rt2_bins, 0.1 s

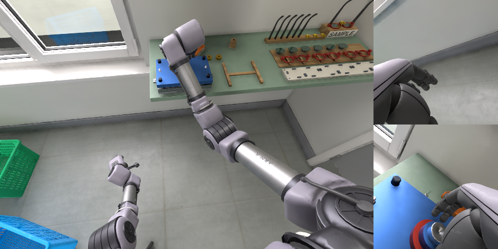R 668 -384 900, 1 -1 -100, 85 -52 1, 68, tips 15 5 125, 24 88 126, 5 88 125, -11 40 66, -27 38 59. L 616 79 479, 0 0 -100, -100 0 0, 96, tips 15 12 123, 26 -105 124, 5 -106 125, -16 -106 122, -40 -102 103. Base. Camera 212 -41 1384, 38 -31 -87, -62 -78 0

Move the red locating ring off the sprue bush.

0 128 128 128 128 128 128 74 128 128 128 128 128 128 128 128 128 128 128 128 128 128 128 128 128 128 128 128 128 0 128 128 128 128 128 128 128 128 128 128 128 128 128 128 128 128 128 128
